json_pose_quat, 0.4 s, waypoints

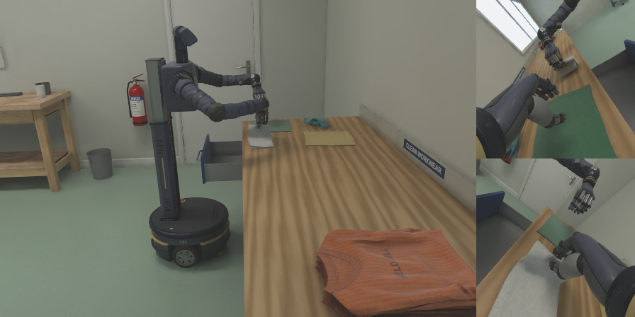R 486 -96 878, -2 24 -97, -3 97 24, 4, tips 16 42 122, 21 61 125, 4 61 126, -12 57 121, -27 58 109. L 481 186 938, 5 -30 -95, -16 94 -31, 43, tips 15 -18 124, 21 -76 125, 4 -76 125, -13 -77 122, -27 -78 110. Base. Camera 479 -2319 1490, -5 94 -34, 100 4 -4
{"right": {"position": [0.486, -0.096, 0.878], "rotation": [0.009, 0.016, -0.992, -0.121], "gripper": 0.004, "thumb": [0.016, 0.042, 0.122], "index": [0.021, 0.061, 0.125], "middle": [0.004, 0.061, 0.126], "ring": [-0.012, 0.057, 0.121], "little": [-0.027, 0.058, 0.109]}, "left": {"position": [0.481, 0.186, 0.938], "rotation": [0.010, -0.083, 0.984, -0.156], "gripper": 0.043, "thumb": [0.015, -0.018, 0.124], "index": [0.021, -0.076, 0.125], "middle": [0.004, -0.076, 0.125], "ring": [-0.013, -0.077, 0.122], "little": [-0.027, -0.078, 0.110]}, "base": [0.000, 0.000, 0.000]}

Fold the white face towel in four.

{"right": {"position": [0.489, -0.125, 0.906], "rotation": [0.015, 0.015, -0.976, -0.215], "gripper": 0.000, "thumb": [0.017, 0.051, 0.119], "index": [0.021, 0.052, 0.123], "middle": [0.004, 0.057, 0.123], "ring": [-0.012, 0.055, 0.122]}, "left": {"gripper": 0.044, "ring": [-0.013, -0.076, 0.122]}}
